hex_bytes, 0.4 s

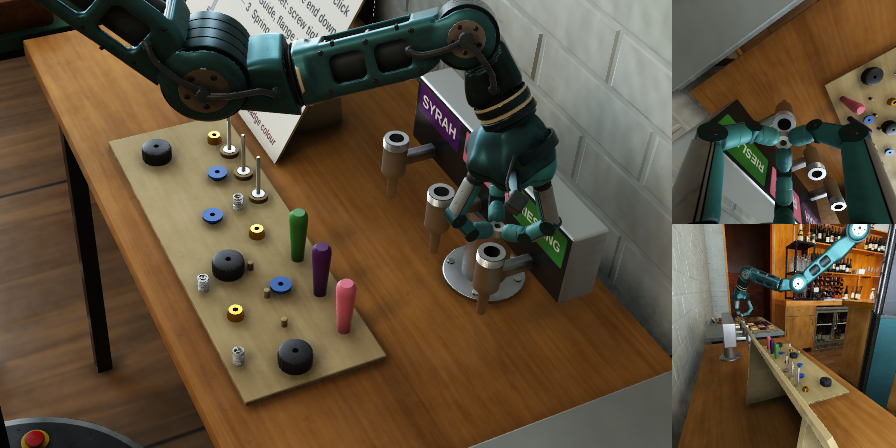R 214 813 919, 0 100 0, -83 0 56, 13, tips 0 -15 136, 13 7 135, -13 7 135. Base. Camera 1010, 3 66 75, 100 -4 0

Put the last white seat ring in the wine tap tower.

80980D84E800800800FFF800800800800800800800800800800800800
